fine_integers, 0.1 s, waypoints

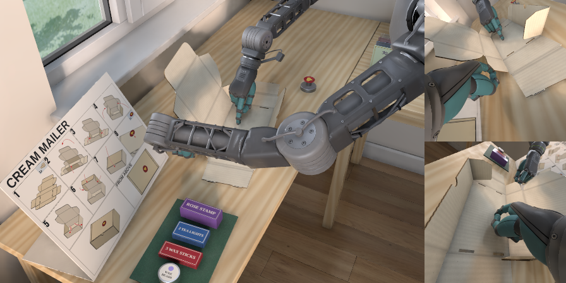R 450 -84 16, -5 -7 -100, 41 91 -9, 0, tips 32 78 95, 29 110 121, 5 40 64, -10 37 59. L 580 194 20, 0 1 -100, 4 100 1, 0, tips 32 -78 94, 29 -110 121, 6 -40 64, -10 -38 59. Base. Camera 320 1049 873, 16 -74 -66, -98 -19 -2
45001,-8399,1608,-6581,-30348,1240,0,3229,7835,9484,2888,10985,12111,542,3999,6394,-976,3739,5869,58027,19448,2003,-666,-31396,-138,0,3224,-7836,9411,2882,-10983,12139,557,-4011,6407,-992,-3809,5889,0,0,0

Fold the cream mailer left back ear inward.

44594,-8978,605,-6843,-30158,2055,0,3197,7766,9455,2653,9870,12514,539,4001,6386,-962,3715,5913,56582,19549,1303,-672,-31391,-133,0,3289,-7753,9425,2885,-10987,12136,564,-4024,6432,-990,-3811,5882,-21,18,-2
